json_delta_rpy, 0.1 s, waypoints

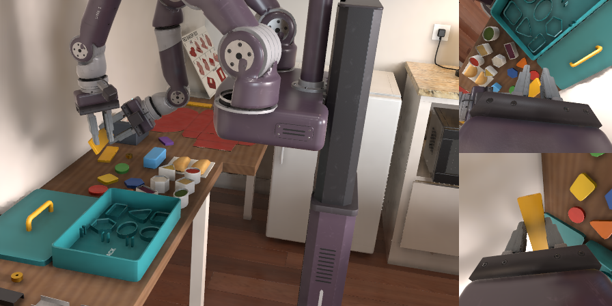R 480 -71 158, 82 22 -54, -54 -3 -84, 39. L 425 88 205, -11 -6 -99, 79 60 -13, 24. Base. Camera -103 1238 669, 17 -92 -37, -98 -20 6

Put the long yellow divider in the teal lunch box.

{"right": {"position": {"x": -34.1, "y": 29.7, "z": 4.3}, "rotation": {"roll": 0.3, "pitch": -15.3, "yaw": 7.5}, "grip": 0.31}, "left": {"position": {"x": -3.1, "y": -24.3, "z": 10.1}, "rotation": {"roll": -2.2, "pitch": 1.3, "yaw": -10.5}}, "base": {"forward": -0.1, "left": -0.4, "turn_left": -0.1}}
